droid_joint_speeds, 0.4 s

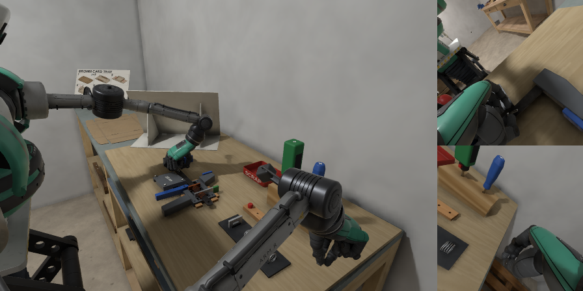R joints 34 66 -18 93 63 -67 11, 546 -439 122, 0 1 -100, 100 0 0, 0, tips 15 41 124, 23 50 125, 6 50 125, -10 41 61, -21 40 54. L joints 88 12 -103 44 104 -111 -160, 516 166 32, 2 6 -100, 97 -24 0, 5, tips 18 -32 107, 18 -61 108, 6 -43 74, -10 -41 66, -21 -39 60. Torso joints 279. Base. Camera 188 -630 508, 50 77 -40, 84 -54 0

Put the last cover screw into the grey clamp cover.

[0.00, 0.00, 0.00, 0.00, 0.00, 0.00, 0.00, 1.00, 0.000, 0.000, 0.000, 0.000, 0.000, 0.000, 0.000, 0.000, 0.000, 0.000, 0.000, 0.000, 0.000, 0.000, 0.000, -0.02, -0.01, 0.00, -0.03, -0.01, 0.01, -0.02, 0.94, 0.000, 0.000, 0.000, 0.000, 0.000, 0.000, 0.000, 0.000, 0.000, 0.000, 0.000, 0.000, 0.000, 0.000, 0.000, 0.000, 0.000, 0.000, 0.000]
